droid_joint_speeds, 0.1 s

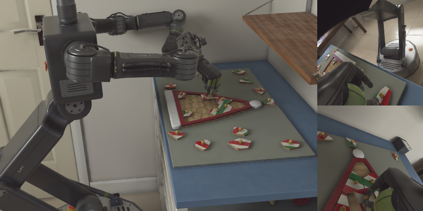R joints 83 5 -90 79 51 -107 119, 537 -18 70, 0 0 -100, 65 -76 0, 1, tips 15 35 124, 16 57 126, 7 45 63, -10 42 56, -22 42 51. L joints 69 50 -63 66 109 -109 -110, 460 336 70, 0 -2 -100, 63 78 -1, 12, tips 15 -28 124, 15 -66 126, 6 -44 74, -10 -40 66, -21 -39 59. Torso joints 344. Base. Camera -10 -1425 757, 20 87 -44, 97 -25 -4

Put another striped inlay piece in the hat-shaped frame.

[-0.09, -0.08, -0.05, -0.10, -0.05, 0.04, 0.08, 1.00, 0.000, 0.000, 0.000, 0.000, 0.000, 0.000, 0.000, 0.000, 0.000, 0.000, 0.000, 0.000, 0.000, 0.000, 0.000, -0.04, -0.01, -0.06, -0.06, -0.01, 0.06, -0.12, 0.87, 0.000, 0.000, 0.000, 0.000, 0.000, 0.000, 0.000, 0.000, 0.000, 0.000, 0.000, 0.000, 0.000, 0.000, 0.000, -0.003, 0.000, 0.000, 0.00]
